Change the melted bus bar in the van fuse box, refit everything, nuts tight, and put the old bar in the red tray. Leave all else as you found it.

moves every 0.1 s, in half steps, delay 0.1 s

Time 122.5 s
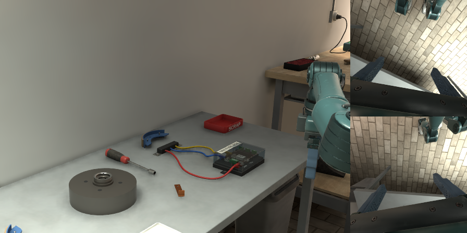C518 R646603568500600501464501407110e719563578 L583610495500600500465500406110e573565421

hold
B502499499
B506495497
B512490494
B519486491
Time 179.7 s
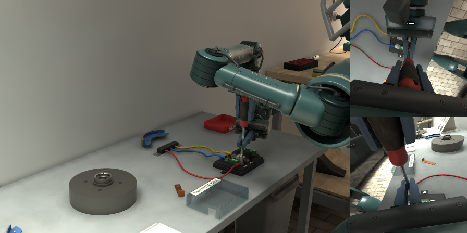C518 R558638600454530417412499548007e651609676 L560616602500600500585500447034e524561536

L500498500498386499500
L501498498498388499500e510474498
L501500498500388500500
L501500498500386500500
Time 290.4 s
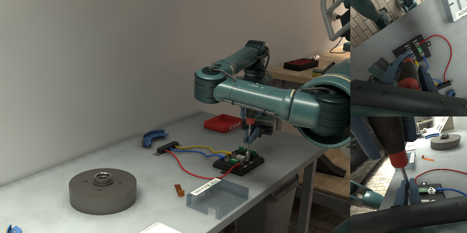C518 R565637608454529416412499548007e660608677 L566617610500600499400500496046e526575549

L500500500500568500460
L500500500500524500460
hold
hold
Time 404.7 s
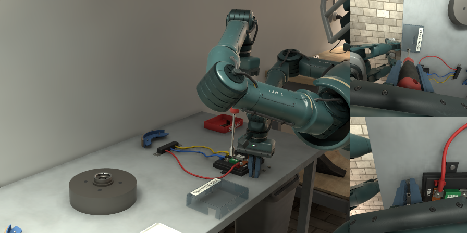C518 R569662592500600501411500545009e605580651 L544588550500600499431500572034e527559482

R499466502e504476502
R497456503e505468502
R488456517
R477464532
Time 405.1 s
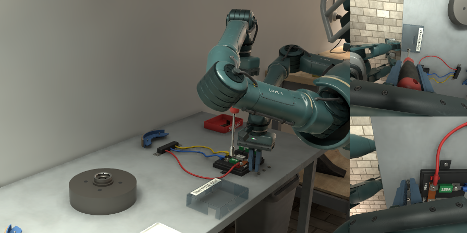C518 R568655592500600501411500545009e606575651 L544588550500600499431500572034e527559482

R466482546500498500500
R461500553500496500500
R471508540
R484510521
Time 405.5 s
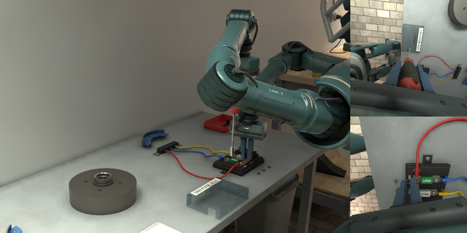C518 R562650601501600500410500543009e609574654 L544588550500600499431500572034e527559482

hold
R499502502
hold
hold
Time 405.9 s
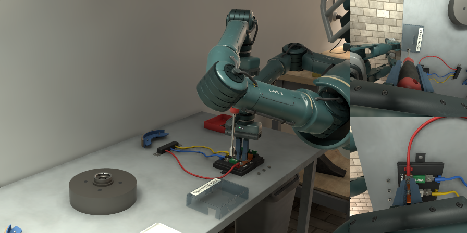C518 R560651604500600500410500543009e609575655 L544588550500600499431500572034e527559482

hold
R500502500
R500504500
R500504500
R501506498
R501510498500504500500
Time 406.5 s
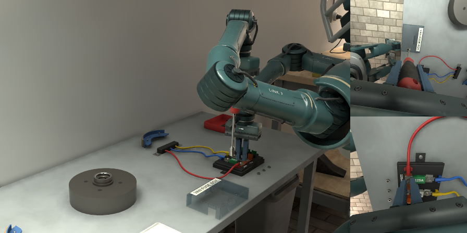C518 R560652604500600500410500543009e609575655 L544588550500600499431500572034e527559482

R500510500500516500500
R502506501500528500500
R502504501500542500500
R503504499500548500500
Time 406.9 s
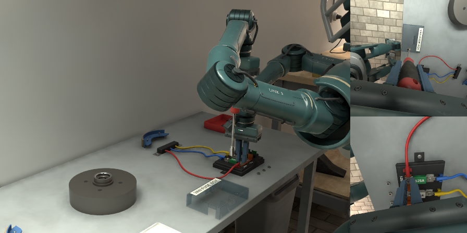C518 R560653604500600500415500553009e609575655 L544588550500600499431500572034e527559482

R503502499500544500500
R502500501500534500500
R502498501500520500500
R500496500
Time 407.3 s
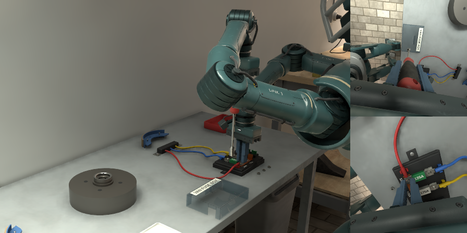C518 R560653604500600500436500577009e609575655 L544588550500600499431500572034e527559482

hold
hold
R500500500
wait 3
R500500500500500500510
R500500500500500500507
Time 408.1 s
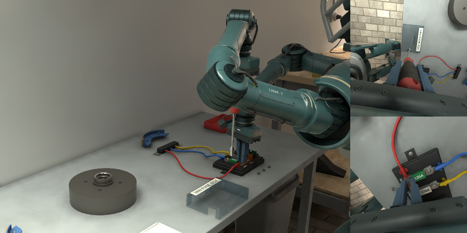C518 R560653604500600500439500579009e609575655 L544588550500600499431500572034e527559482

hold
hold
R500496500
R503486499500504500500
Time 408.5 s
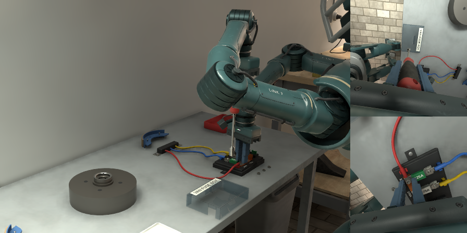C518 R560653604500600500439500579016e609575655 L544588550500600499431500572034e527559482

R507480499499514497500
R516478494499534493500
R525482489499554488500
R535490485498574484500
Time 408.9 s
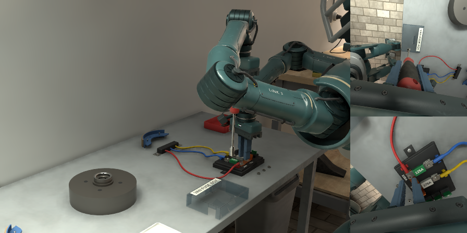C518 R562649603503600499454502589016e610573655 L544588550500600499431500572034e527559482

R540496483499588482500
R541500481504590480500
R539506482504582480500e499492497
R530516487505564485500
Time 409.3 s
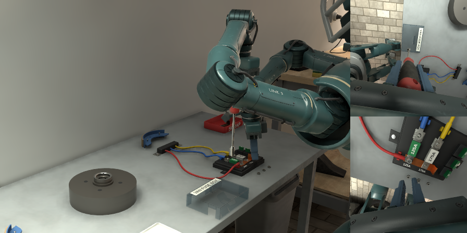C518 R571648599515599494517503598016e610572655 L544588550500600499431500572034e527559482

R518522493504542491500
R509524495502520495500
R503520499
hold
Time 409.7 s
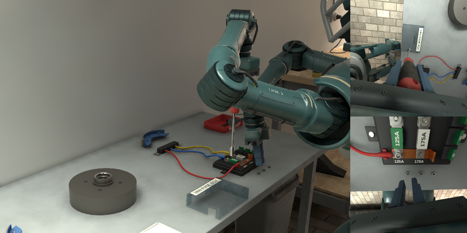C518 R575653597519598492543499590016e609573655 L544588550500600499431500572034e527559482

hold
hold
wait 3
R501498503
hold
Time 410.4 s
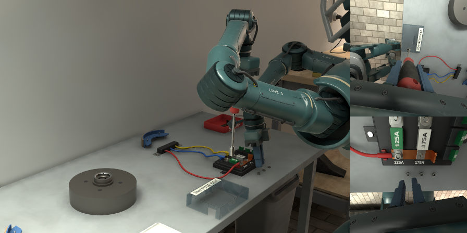C518 R575654597519598492542499591016e609573655 L544588550500600499431500572034e527559482

R500500500
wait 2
R500504500
R500510500
R500520500498502499500
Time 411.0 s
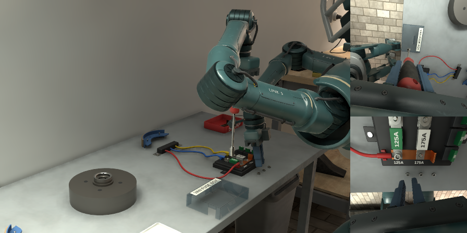C518 R575654598519598492542499591016e609573655 L544588550500600499431500572034e527559482

R502526501
R502526501
R500522500
R500514500
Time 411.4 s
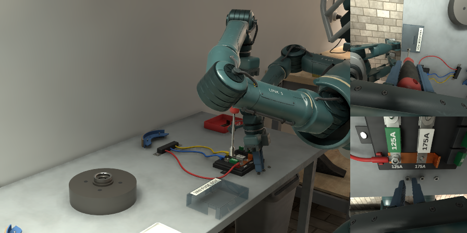C518 R575659598519598491543500590016e609577655 L544588550500600499431500572034e527559482

R500508500
hold
hold
R500500500499500502484
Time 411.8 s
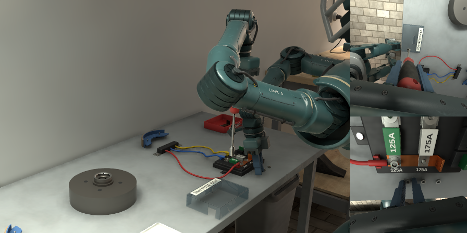C518 R575661598519598491543500590016e608578655 L544588550500600499431500572034e527559482

hold
R500500500
hold
hold
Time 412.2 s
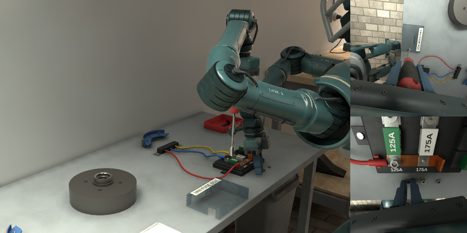C518 R575661598518598491543501590009e609578655 L544588550500600499431500572034e527559482

hold
R500492500
R500480500
R500466500
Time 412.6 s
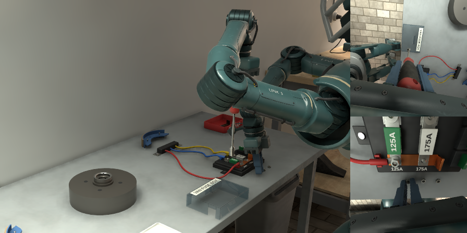C518 R575660598519598491543500590009e609577655 L544588550500600499431500572034e527559482

R497456503
R480458511
R460466522
R436480535
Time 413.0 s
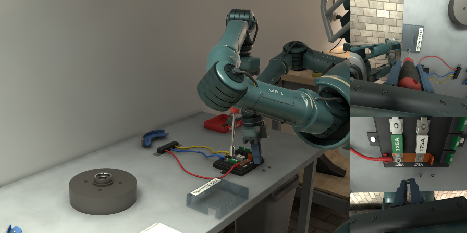C518 R572651599518598491543501590009e610573656 L544588550500600499431500572034e527559482

R419494545
R420502543
R428506538502498501500
R454510526
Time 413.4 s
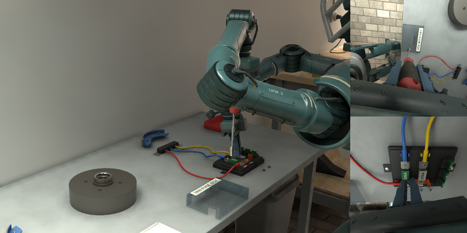C518 R555650608519598490543501590009e607575652 L544588550500600499431500572034e527559482

R476510514502500501500
R491506505
R497502501
hold
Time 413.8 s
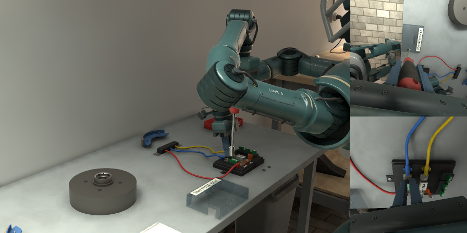C518 R550651611519598491543500590009e604578649 L544588550500600499431500572034e527559482

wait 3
R500502500
hold
R500504500
R501506498500502500500
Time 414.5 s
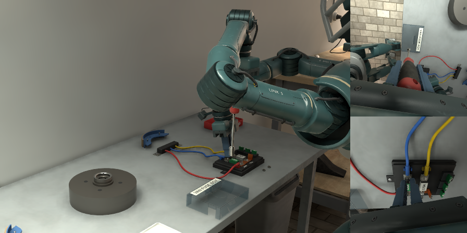C518 R550652611519598491543500590009e604578649 L544588550500600499431500572034e527559482

R501508498500506500500
R500508500501516503500
R500506500501530503500
R500504500500542500500
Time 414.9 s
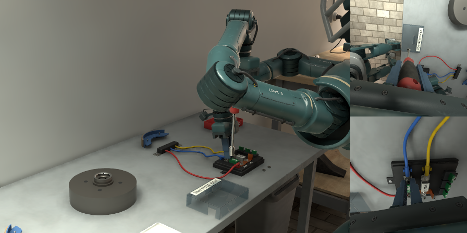C518 R550653611517598490551500586009e604579650 L544588550500600499431500572034e527559482

R498504499500548500500
R500502500500542500500
R500500500500532500500
R500498500501520498500
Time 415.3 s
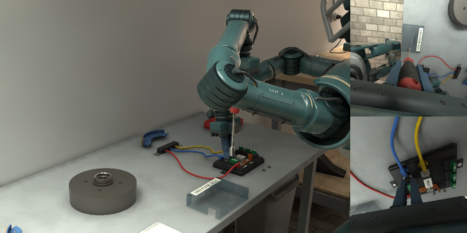C518 R550653611513598485575500566009e606578652 L544588550500600499431500572034e527559482

R500496500
R500496500500502500500
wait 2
R500500500
hold
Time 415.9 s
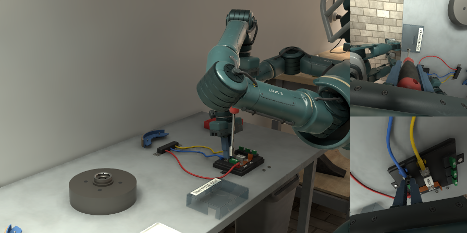C518 R550653610512598484579500561009e607578653 L544588550500600499431500572034e527559482

hold
hold
R500500500500500500510
R500500500500500500507
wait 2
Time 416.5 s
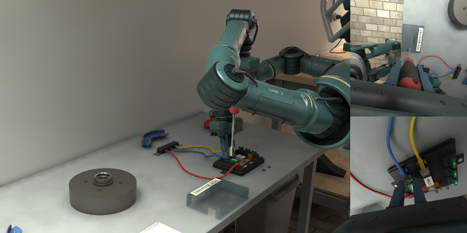C518 R550653610512598484579500561016e607578653 L544588550500600499431500572034e527559482

R503496499
R504486500500498500500
R519480497500492500500
R548480491500480500500
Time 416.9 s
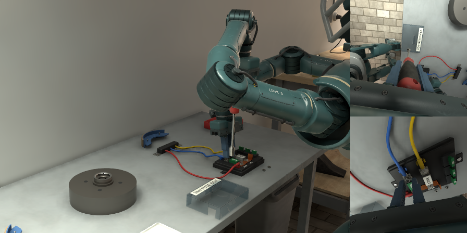C518 R551651610512598484579500562016e607577653 L544588550500600499431500572034e527559482

R576482486500466500500
R601490479500454500500
R606502477498452499500
R589516480499462497500
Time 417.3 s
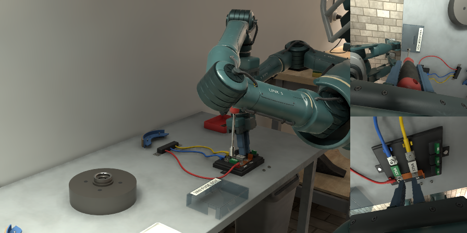C518 R566648607515598488562500579016e613572659 L544588550500600499431501572034e527559482

R562522488501474498500
R528524495
R509520500498496499500
hold
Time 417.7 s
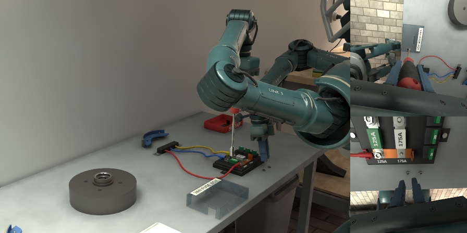C518 R580652604518598492544500590016e616573662 L544588550500600499431500572034e527559482

hold
hold
R500506500
R500514500
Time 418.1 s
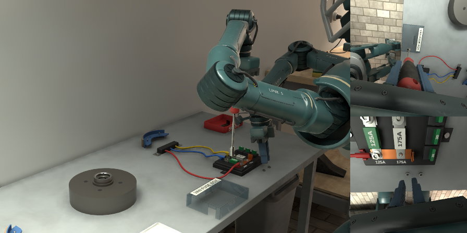C518 R580654604518598491543500590016e616574662 L544588550500600499431500572034e527559482

R500522500
R500526500
R500524500
R500520500
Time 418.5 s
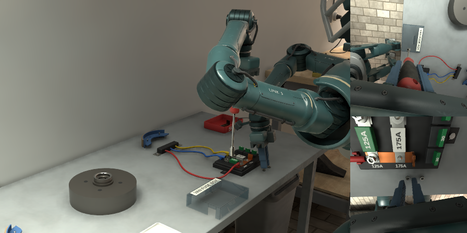C518 R580659604519598491543500590016e616576661 L544588550500600499431500572034e527559482

R500514500
R500508500
hold
hold
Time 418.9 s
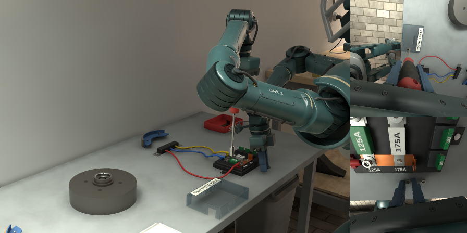C518 R580661605519598491544500590016e615578661 L544588550500600499431500572034e527559482

R500500500500498500484
hold
hold
hold
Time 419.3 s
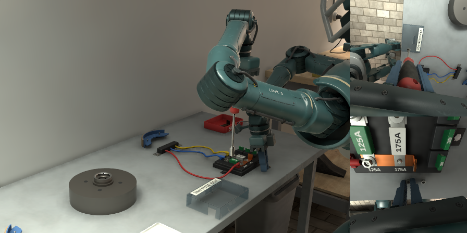C518 R580661605519598491543500590009e615578661 L544588550500600499431500572034e527559482

hold
hold
R500490500
R500480500
R500466500
